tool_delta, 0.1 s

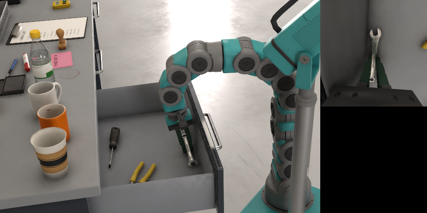R 16 1029 1391, 19 98 3, -98 19 -12, 13. Camera 1044, -4 53 85, 100 7 0

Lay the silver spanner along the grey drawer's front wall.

R500500500500500500510
